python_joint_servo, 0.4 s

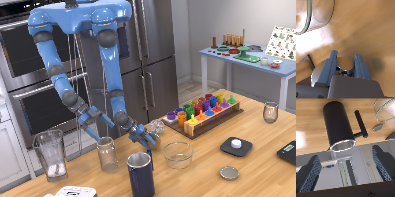R joints -42 65 28 33 -57 -39, 603 390 287, 13 73 -67, -95 27 12, 94. L joints 27 -3 102 -38 -87 -21, 354 510 53, -12 63 -77, 10 -76 -64, 32. Torso joints 826. Base. Camera 1701 1037 1049, -84 -32 -44, -30 95 -11
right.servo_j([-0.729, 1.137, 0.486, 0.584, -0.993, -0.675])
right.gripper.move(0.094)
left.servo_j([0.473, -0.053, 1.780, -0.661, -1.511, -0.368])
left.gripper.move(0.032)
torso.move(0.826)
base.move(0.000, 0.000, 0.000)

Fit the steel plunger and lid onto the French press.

right.servo_j([-0.729, 1.140, 0.480, 0.586, -0.991, -0.677])
left.servo_j([0.469, -0.019, 1.872, -0.652, -1.615, -0.441])
left.gripper.move(0.010)
base.move(0.000, 0.000, -0.001)
